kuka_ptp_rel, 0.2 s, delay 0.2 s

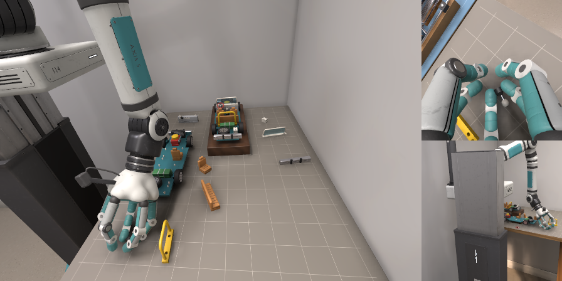R joints 27 61 116 -90 43 -5, 340 -330 24, -27 -62 -73, 29 67 -68, 28, tips 0 -23 147, 21 -7 147, 13 17 146, -14 17 146, -21 -7 147. Torso joints 806. Base. Camera 571 -560 406, -6 84 -55, 99 0 -11

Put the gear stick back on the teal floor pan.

PTP_REL {A1 0.02, A2 -0.67, A3 0.44, A4 0.23, A5 0.00, A6 -0.34}
GRIP(29.8)
SET_middle({middle_x 0.2, middle_y 1.0, middle_z 0.5})
